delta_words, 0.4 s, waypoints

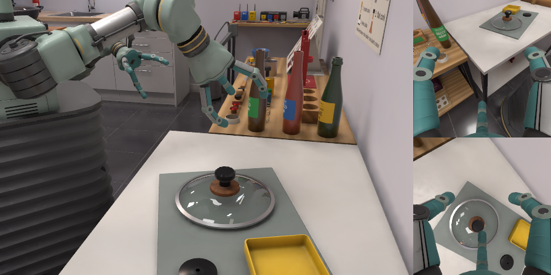R 65 244 732, 55 80 24, 23 13 -97, 99, tips 0 -59 147, 49 29 147, -49 29 147. L -205 314 1209, 64 40 -66, -51 -42 -75, 142, tips 0 82 147, 71 -41 147, -71 -41 147. Camera 476, 0 41 91, 100 1 0

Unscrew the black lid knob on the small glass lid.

R left 20 down 100 near 30 tipnear 12 cw 1 tipleft 26 close 12t500504500i496497500m504497500 L away 1
